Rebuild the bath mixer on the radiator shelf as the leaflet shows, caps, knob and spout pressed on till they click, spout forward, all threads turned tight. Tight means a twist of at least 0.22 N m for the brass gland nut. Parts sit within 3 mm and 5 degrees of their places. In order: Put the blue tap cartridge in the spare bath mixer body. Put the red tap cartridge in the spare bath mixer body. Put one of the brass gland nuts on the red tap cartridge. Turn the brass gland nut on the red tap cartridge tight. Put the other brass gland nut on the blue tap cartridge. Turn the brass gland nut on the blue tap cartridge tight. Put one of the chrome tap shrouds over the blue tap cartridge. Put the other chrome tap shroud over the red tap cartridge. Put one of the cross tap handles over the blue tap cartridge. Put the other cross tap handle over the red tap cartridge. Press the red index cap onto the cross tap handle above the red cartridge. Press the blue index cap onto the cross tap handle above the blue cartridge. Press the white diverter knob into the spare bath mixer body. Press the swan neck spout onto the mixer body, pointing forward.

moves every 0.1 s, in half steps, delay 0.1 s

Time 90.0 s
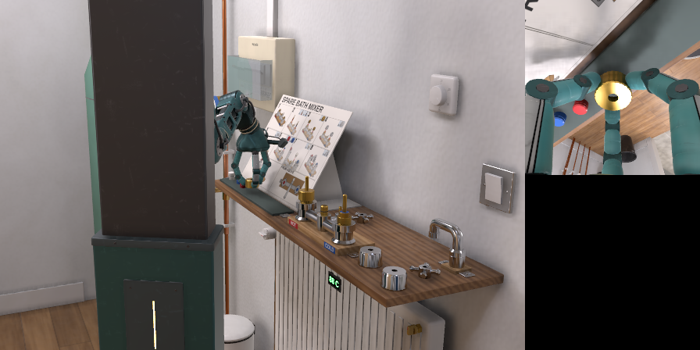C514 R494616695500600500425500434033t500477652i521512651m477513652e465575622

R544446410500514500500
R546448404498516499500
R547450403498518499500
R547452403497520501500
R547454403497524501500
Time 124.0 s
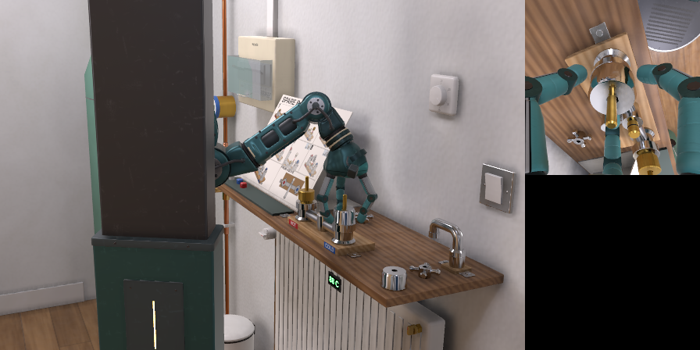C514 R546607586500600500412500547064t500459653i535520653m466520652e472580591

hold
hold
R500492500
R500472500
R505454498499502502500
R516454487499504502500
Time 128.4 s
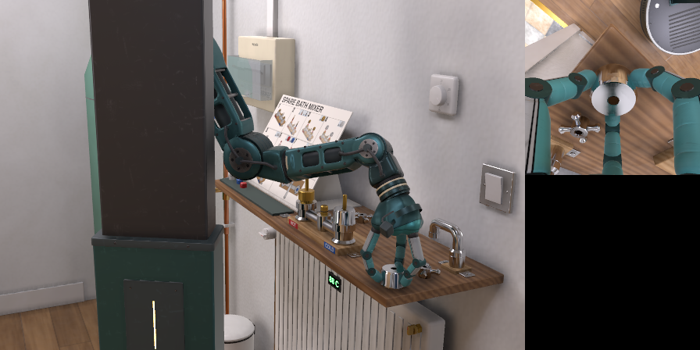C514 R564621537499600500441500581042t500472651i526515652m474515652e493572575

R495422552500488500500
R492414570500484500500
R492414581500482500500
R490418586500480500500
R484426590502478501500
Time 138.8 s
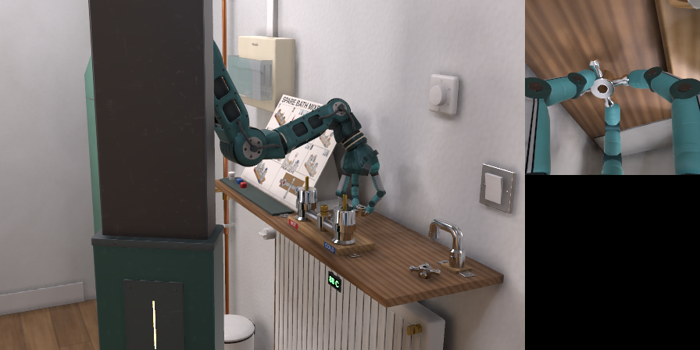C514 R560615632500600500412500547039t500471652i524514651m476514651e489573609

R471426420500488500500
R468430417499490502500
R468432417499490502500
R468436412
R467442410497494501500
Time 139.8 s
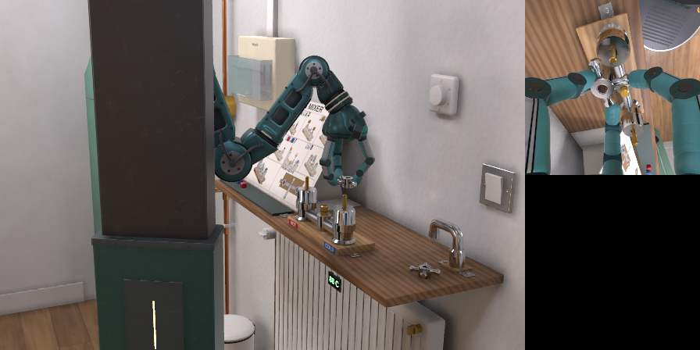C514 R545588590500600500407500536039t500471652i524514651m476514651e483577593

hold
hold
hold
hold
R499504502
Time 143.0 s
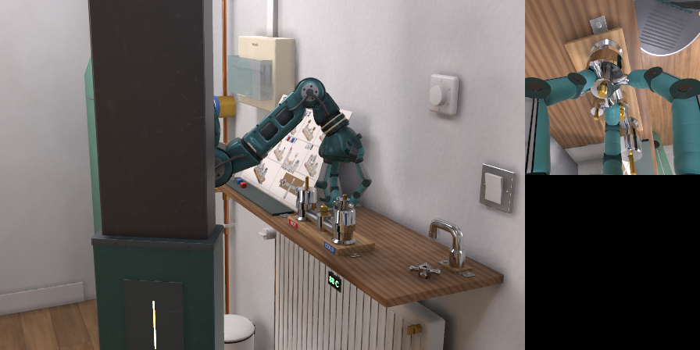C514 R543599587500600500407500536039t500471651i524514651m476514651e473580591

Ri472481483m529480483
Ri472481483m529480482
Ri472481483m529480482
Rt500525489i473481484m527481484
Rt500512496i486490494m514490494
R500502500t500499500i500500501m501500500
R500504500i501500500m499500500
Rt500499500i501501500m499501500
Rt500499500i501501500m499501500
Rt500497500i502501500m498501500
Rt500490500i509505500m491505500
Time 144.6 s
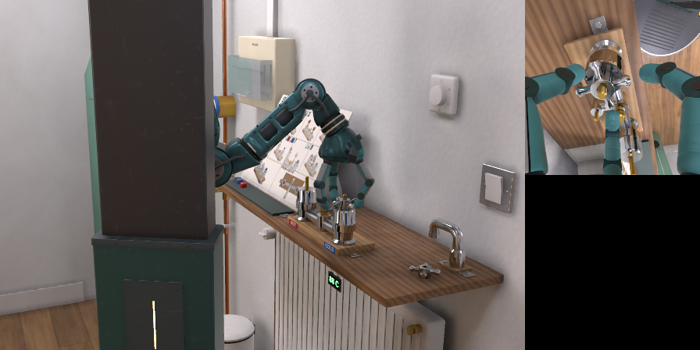C514 R543599587500600500407500536065t500459652i535520652m464521652e473580591

R507458494500502500500
R517462485500506500500
R536474469500510500500
R553490452500512500500
R567508438500514500500
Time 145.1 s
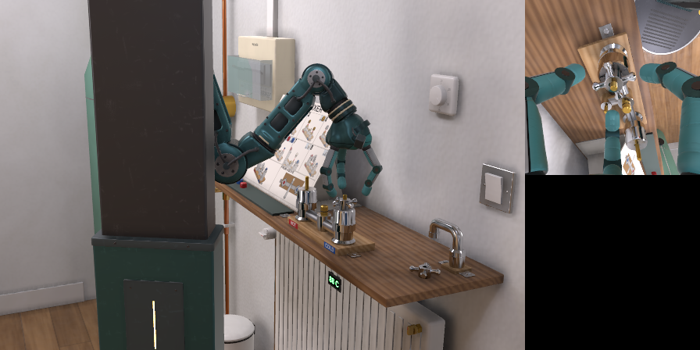C514 R548591583501600500408501540066t500459652i536521652m464521652e481578591

R573522434500514500500
R573532434498514499500
R571538434498512499500
R571542435499510497500
R571544435499510497500
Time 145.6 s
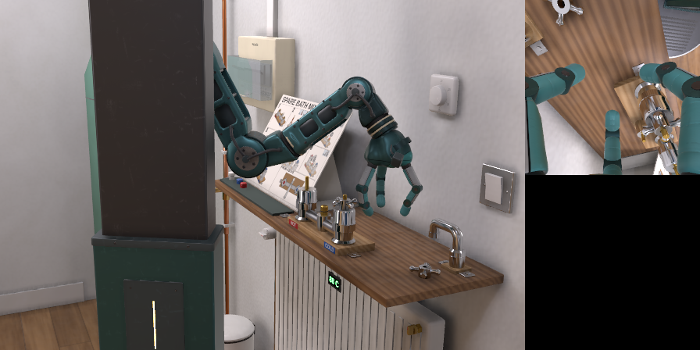C514 R566598566499600500414499551066t500459652i536521652m464521652e494573585

R568544437499510497500
R567544438499508497500
R557538447499506497500
R543530461499504497500
R525518480
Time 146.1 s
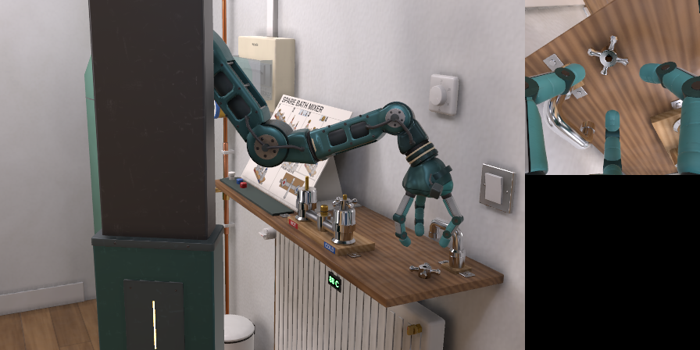C514 R583608551499600500418499557066t500459652i536521652m464521652e505565578

R509508493
hold
hold
R500500500
hold
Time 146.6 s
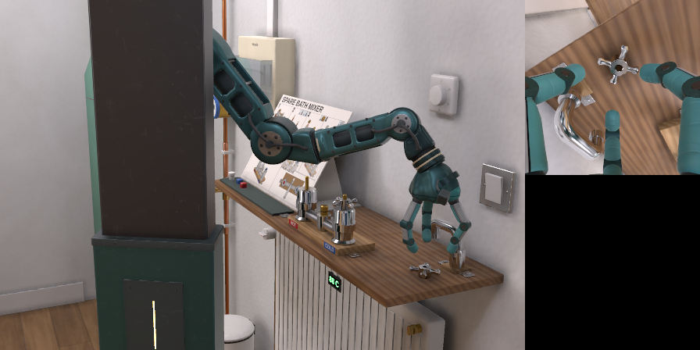C514 R585610549500600500418501557066t500459652i536521652m464521652e507563577

R501510498500502500500t500501500
R501528498t500507499i491495498m509495498
R500544500501502503500t500502500i498499500m502499500
R500550500501504503500t500504500i494497499m506497499
R500544500500502500500t500513497i484491495m516491495
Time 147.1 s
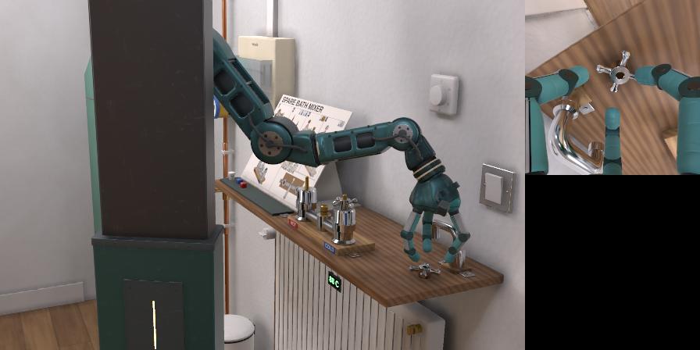C514 R585616549499600500419499558057t500462652i531518652m468518652e507563576

R499534502t500502500i497498500m503498500
R499520502t500496501i506503502m495503502
Ri511506503m490506503
R500504500i506504502m492505502
Rm497502501
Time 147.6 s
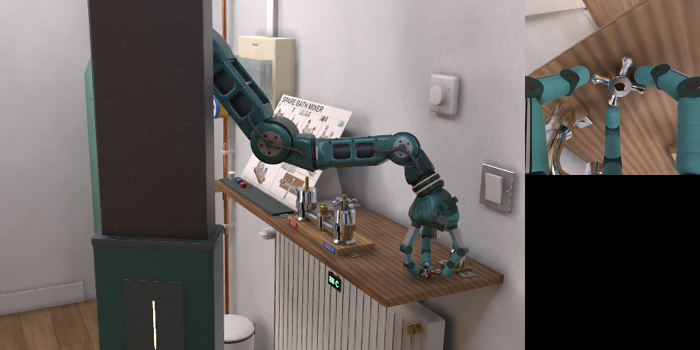C514 R585622549499600500419500559056t500463652i532518652m468518652e507563577

Ri499500500m501500500
Rt500504501i495497500m505497500
hold
Rt500505500i495497500m505497500
Rt500506500i495497500m505497500
Rt500506500i495497500m505497500
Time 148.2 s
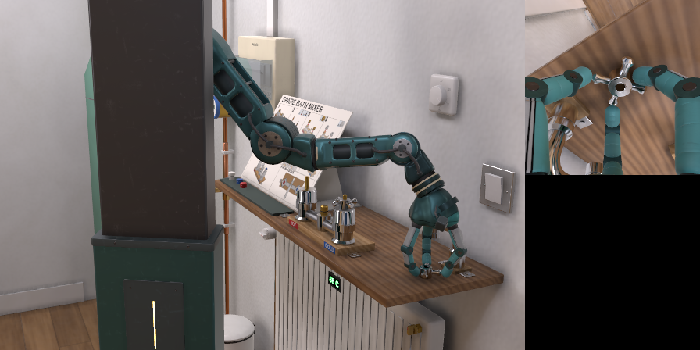C514 R585622549500600500419500558049t500467653i528516653m471517653e507563577

Rt500502500i495497500m505497500
Rt500502499i498499499m501499499
Rt500513495i485491493m514492493
Rt500523490i473485485m526485486
Rt500529487i466480479m533481480
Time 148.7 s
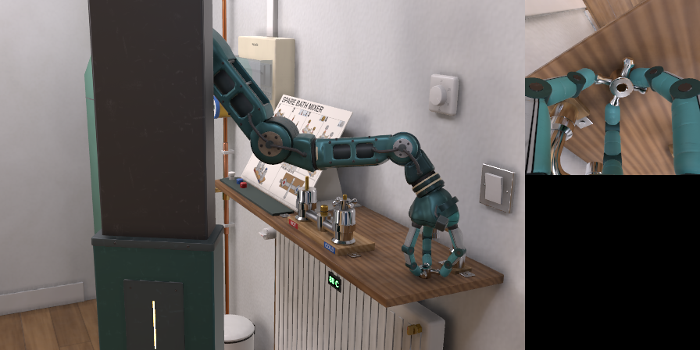C514 R585622549500600500419500558042t500471653i526515653m475514652e507563577

R497486501t500527487
R493466506i466480479m531482481
R485442522500498500500
R470426542500494500500
R460418557500490500500
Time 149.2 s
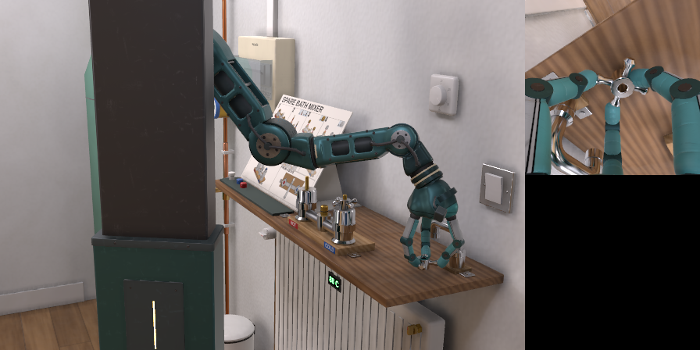C514 R584616551500600500419500558039t500473652i525515652m477514652e506565578

R455418564500490500500
R452424567501488503500
R448434572501486503500
R445444579501484503500
R441454584501482503500
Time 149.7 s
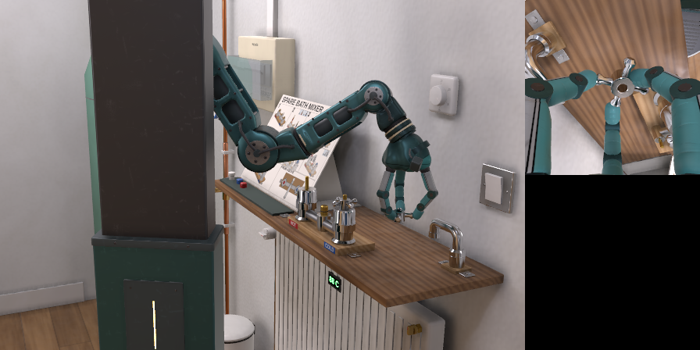C514 R573597567501600499413501550039t500473652i525515652m477513652e499570584

R438464587501480503500
R437472589501478503500
R436482591501476503500
R435488593501474503500
R435494593501474503500
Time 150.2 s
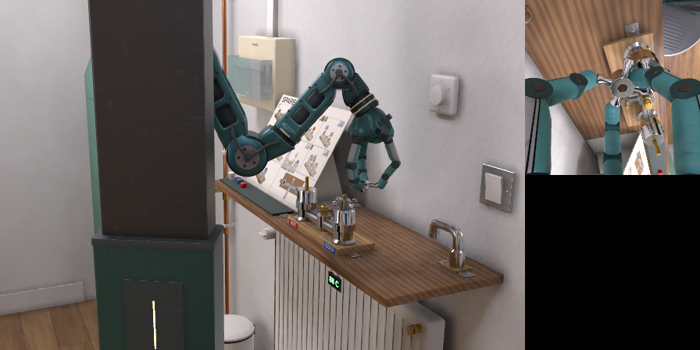C514 R557588589500600499406501534039t500473652i525515652m477513652e491574592

R435498593502472501500
R434500592502468501500
R433500594501466503500m531483481
R434502592499466502500i466480478m531483481
R436504591502466501500m531484481
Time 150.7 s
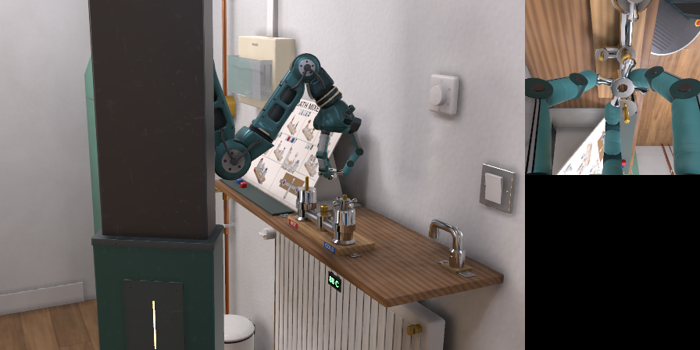C514 R540587612500600499400500508039t500473652i525515652m477513652e480578599

R446508577502470501500m531484481
R460510557501476503500m531484481
R477508532501486503500m531484481
R490504513502494501500m531484481
Rm531484481
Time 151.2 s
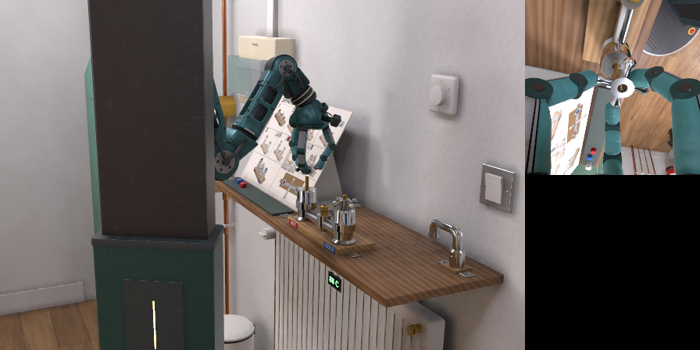C514 R528589629500600499401500485039t500473652i525515652m477514652e473579602

Rm531484481
Ri466480478m532484481
R502502501i466480478m532484481
R505504504i466480478m532484481
R505504504i466480478m532484481
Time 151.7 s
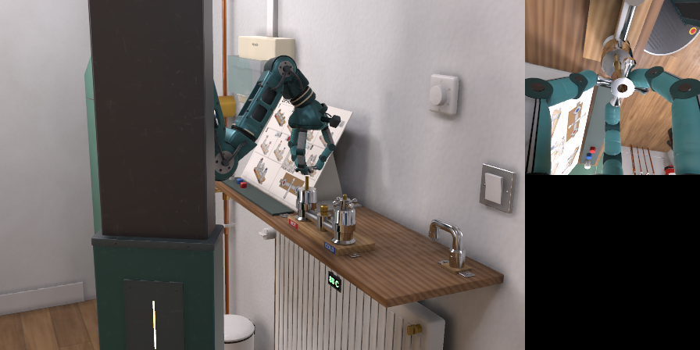C514 R529589630500600500401500485039t500473652i525515652m477514652e473579601

Ri466480478m532484481
Ri466480478m532484481
Ri466480478m532484481
Ri466480478m532485481
R498502499500498500500i466479478m532485481
Ri466479478m532485481
R498506499i466479478m532485482
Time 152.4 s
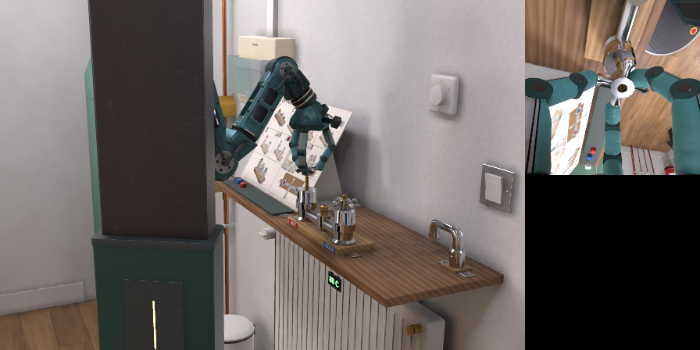C514 R529590630500600500401500485039t500473652i525515652m477514652e473579601

R500508500i466479478m532485482
R500512500i466479478m532485482
R500512500i466479478m532485482
R498512499i466479478m532485482
R500512500i466479478m532485482
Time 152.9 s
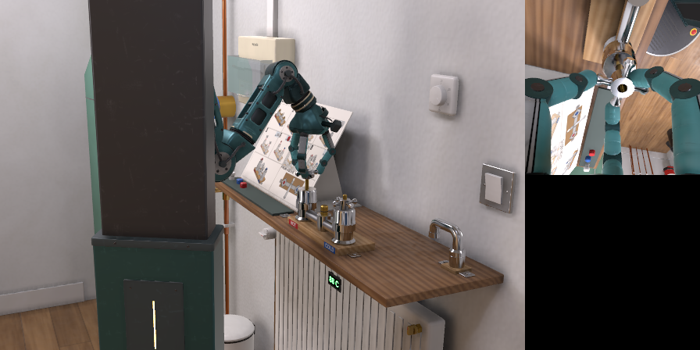C514 R529592630500600500401500484039t500473652i525515652m477514652e471580600

R500512500i466479478m532485482
R498512499i466479478m532485482
R498510499i466479478m532485482
R500510500i466479478m532485482
R500512500i466479478m532485482
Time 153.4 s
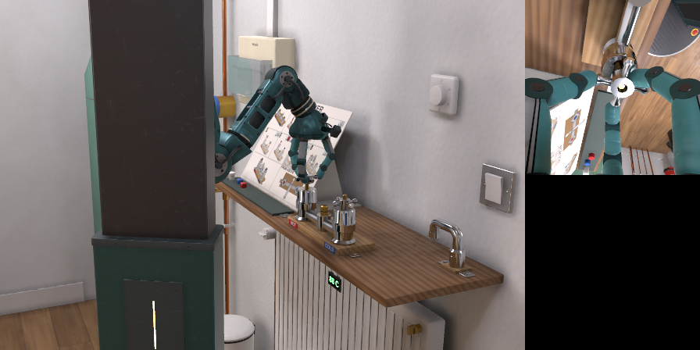C514 R529595630500600500401500484039t500473652i525515652m477514652e469580599

R500512500i466479478m532485482
R500512500i466479478m532485482
R498512499i466479478m532486482
R500512500i466479478m532486482
R500508500i466479477m532486482
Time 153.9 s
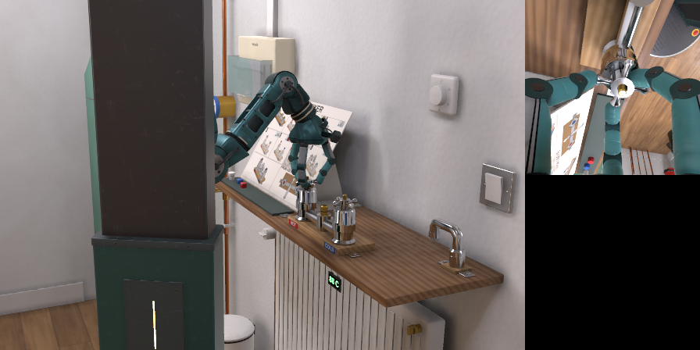C514 R529598630500600500401500484039t500473652i525515652m477514652e467580598

Rt501526488i467480479m532486482
Rt501526488i467480479m532486482
Rt501526488i467480479m532486482
R502500501500500500500t501526488i467480479m532486482
Rt501526488i467480479m532486482
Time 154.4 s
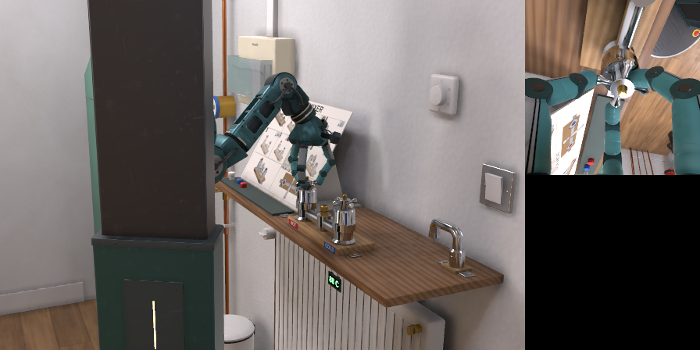C514 R529599630500600500401500484039t500473652i525515652m476514652e467580598

Rt501526488i467480479m532486482
Rt501526488i467480479m532486483
Rt501526488i467480479m532486483
R500500500t501526488i467480479m532486483
Rt501526488i467480479m532486482
Rt501526488i467480479m532486482
Rt501526488i467480479m532486482
Rt500516493i478487489m521491491
R500502500t500503499i496497499m504498499
R498504499t500499500i501500500m499500500
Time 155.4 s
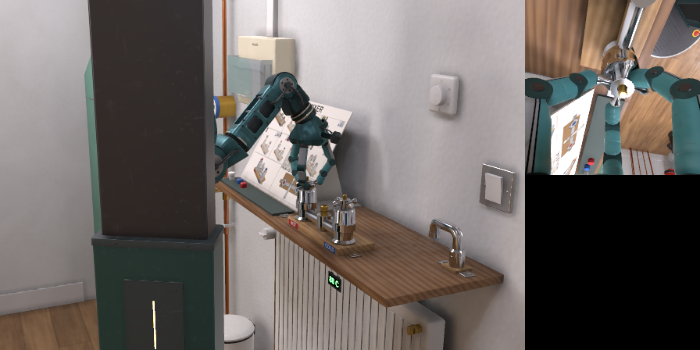C514 R529599630500600500401500484039t500472652i525515652m476514652e467580598

Rt500499500m499501500
R500504500499500502500t500499500i501501500m499501500
R500502500t500498500i501501500m498501500
Rt500493500i506504500m493504500
Rt500492500i507504500
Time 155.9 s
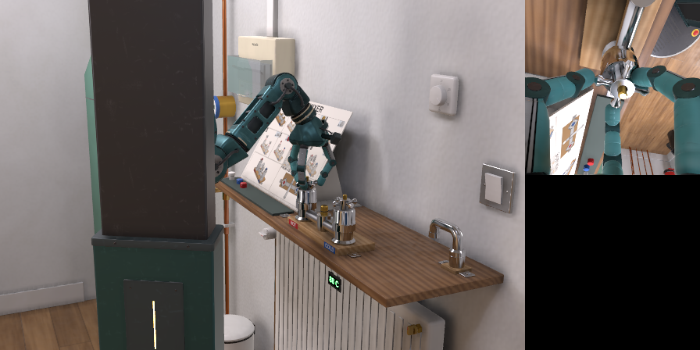C514 R529599630500600500401500484045t500469652i528516652m474515652e467580598

Ri504502500
Rt500498500
R500492500
R500472500
R497458507500498500500
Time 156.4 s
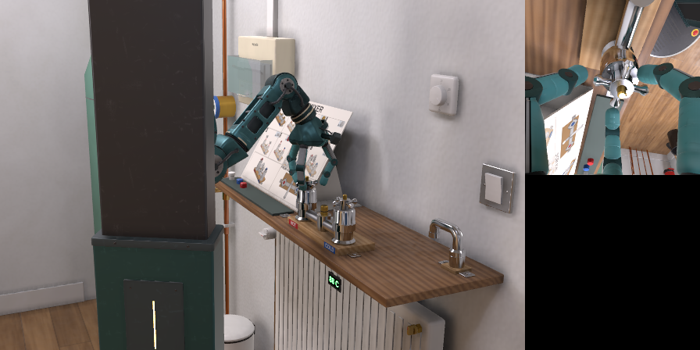C514 R529599630500600500401500484059t500462652i533519652m467519652e467580598

R488460525500492500500
R474472550500484500500
R459486576500474500500
R450496594500470500500
R445506601500470500500
